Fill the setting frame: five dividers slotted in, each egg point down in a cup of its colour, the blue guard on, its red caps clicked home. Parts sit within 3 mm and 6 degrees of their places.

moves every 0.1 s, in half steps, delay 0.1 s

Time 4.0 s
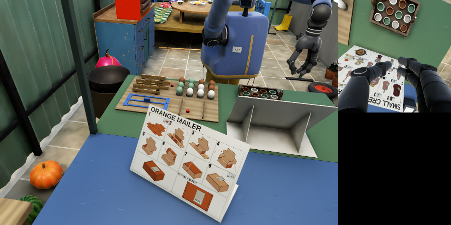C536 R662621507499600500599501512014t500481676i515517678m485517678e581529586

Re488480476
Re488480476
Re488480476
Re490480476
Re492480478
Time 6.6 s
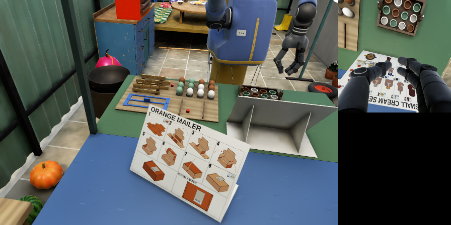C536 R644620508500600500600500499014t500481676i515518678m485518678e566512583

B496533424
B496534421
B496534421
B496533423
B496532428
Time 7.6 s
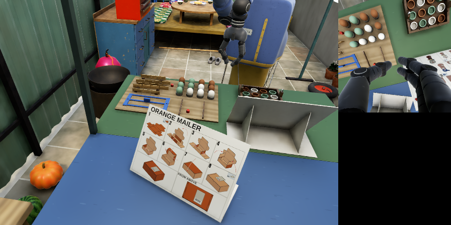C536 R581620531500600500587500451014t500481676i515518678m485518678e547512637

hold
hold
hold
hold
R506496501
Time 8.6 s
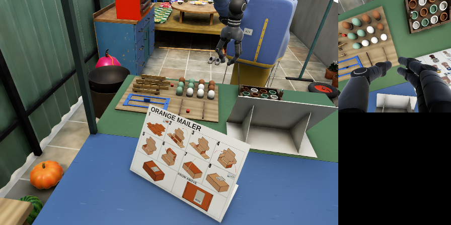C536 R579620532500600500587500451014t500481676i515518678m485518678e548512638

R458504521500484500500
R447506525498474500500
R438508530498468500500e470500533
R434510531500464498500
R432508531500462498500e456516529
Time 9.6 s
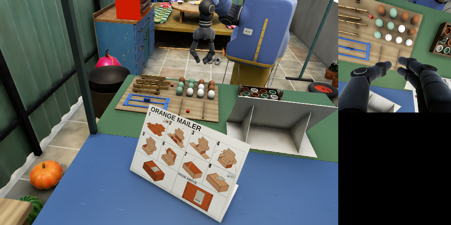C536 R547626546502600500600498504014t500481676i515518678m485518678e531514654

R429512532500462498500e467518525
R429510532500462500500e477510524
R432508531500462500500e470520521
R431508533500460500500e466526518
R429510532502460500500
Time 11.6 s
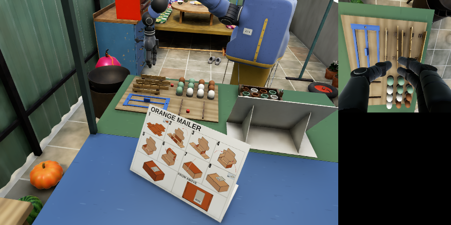C536 R476648575502600508514492599014t500481676i515518678m485518678e507532672

R499538504e477542494
R502522502
R504508501500500500500
hold
hold
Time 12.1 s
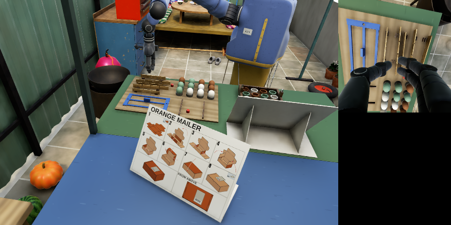C536 R475656576501600509508491599014t500481676i515518678m485518678e503539672

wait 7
R502496500
hold
hold
R504496501
R506498501
R516504503502500500500
R530514505504500501500
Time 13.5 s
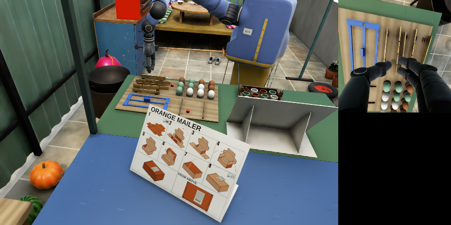C536 R475656575501600509508491599014t500481676i515518678m485518678e503539672

R548528506510500500500
R563540509514500498500
R578550510521500498500
R585554511523502498500
R587556511525502498500
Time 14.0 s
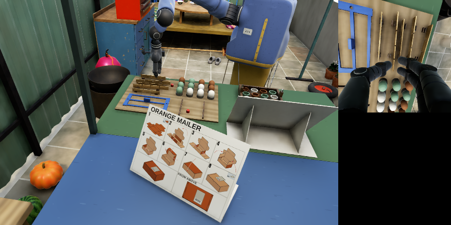C536 R490666578502598521508479598014t500481676i515518678m485518678e506543661

R583552513523500498500
R573544511519500497500e524526435
R559534508513500496500
R541524507509502497500
R530516505
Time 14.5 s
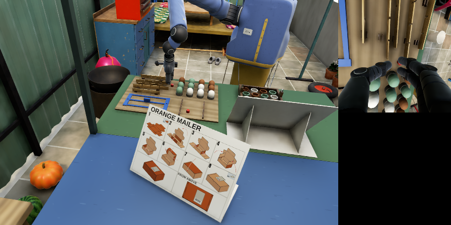C536 R507678581503593536508464593014t500481676i515518678m485518678e510547649

R516508503
R508500503
hold
hold
R502498500
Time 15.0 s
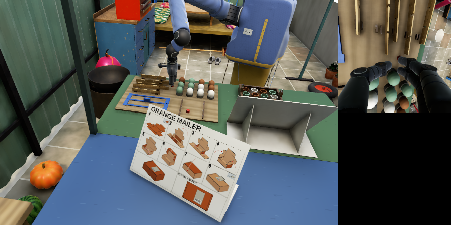C536 R511680582504593537508463592014t500481676i515518678m485518678e510548648

hold
hold
hold
R506510501
R508522503
R499530506
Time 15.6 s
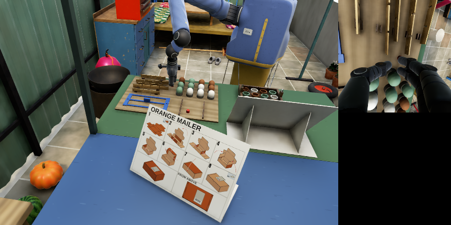C536 R511682582504593537508463592014t500481676i515518678m485518678e510549648

R483526505
R466516506
R456504506
R450496507
R450496507500498502500
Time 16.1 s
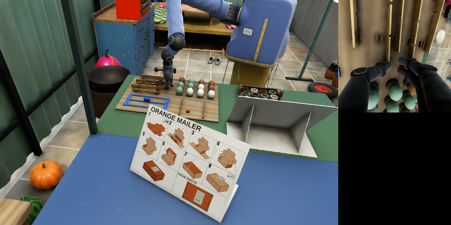C536 R502687583504593537508462592014t500481676i515518678m485518678e508553648

R450496507e501504494
R450496505e501506492
R449496503e501510492
R450498505
R450496505
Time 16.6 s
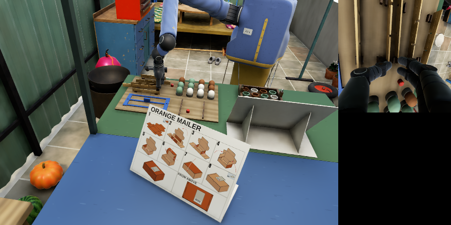C536 R489687584503593537508463592014t500481676i515518678m485518678e507554648

R452496508
R460496505
R473496503
R487496502
hold
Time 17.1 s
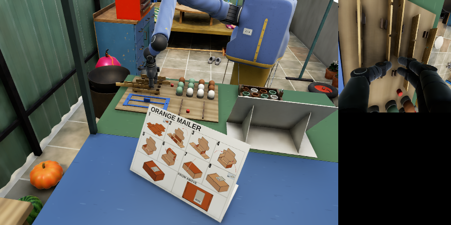C536 R478687585503593537508463592014t500481676i515518678m485518678e507556647

hold
hold
R502484502
R498472502
R475468502494500501500
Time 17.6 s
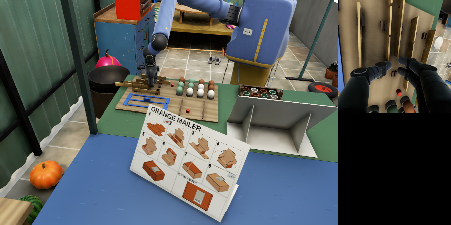C536 R478686585503593537508463592014t500481676i515518678m485518678e507555648

R447474501487500502500
R418482504479502502500
R404490503473500503500
R404494503471500503500e448538576
R412496503473500503500e451546571
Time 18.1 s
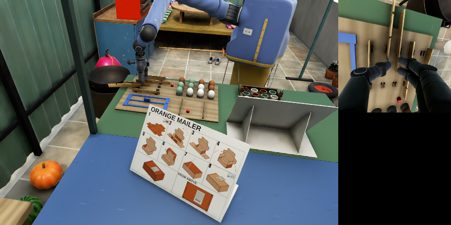C536 R458681585502598520508480598014t500481676i515518678m485518678e499556662

R428498504479500502500e460550554
R445498502485500503500e472544534
R463500502
R478502500496500501500
hold
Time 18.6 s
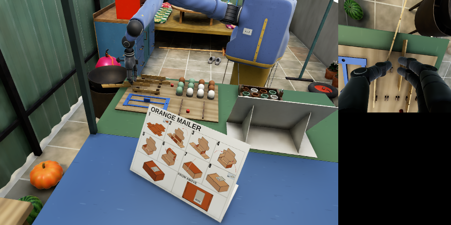C536 R444682584501600509509491599014t500481676i515518678m485518678e493563671

hold
hold
hold
R502496500
hold
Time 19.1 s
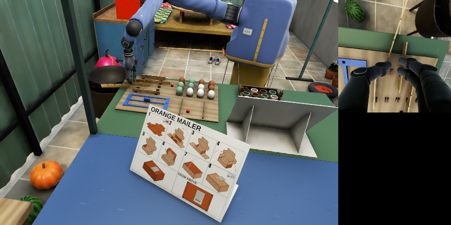C536 R443682585501600509509491599014t500481676i515518678m485518678e493563671

hold
hold
R508492510
R511492516
R509496516
R508504512
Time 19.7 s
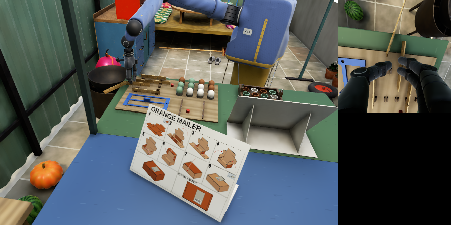C536 R444682586501600508509492599014t500481676i515518678m485518678e492563674

hold
hold
hold
hold
hold
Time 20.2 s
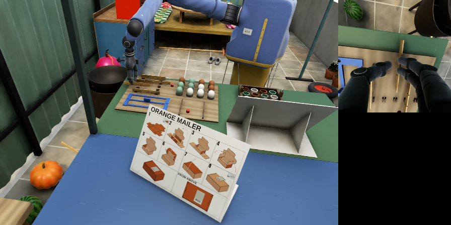C536 R445683587501600509509491599014t500481676i515518678m485518678e492563675

hold
hold
hold
R499492506500502500500
R496490513
